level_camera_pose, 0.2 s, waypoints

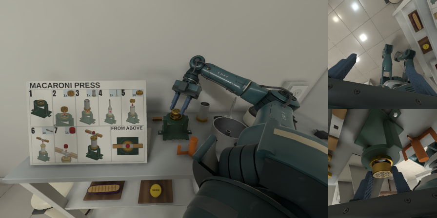R 57 253 399, -41 79 -46, 76 2 -65, 41. L -394 75 -68, 0 100 0, 71 0 71, 110. Base. Head -45 32. Camera 385, 0 53 85, 100 0 0
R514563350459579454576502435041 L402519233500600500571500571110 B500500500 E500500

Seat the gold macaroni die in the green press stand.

R514564350459579454576501435031
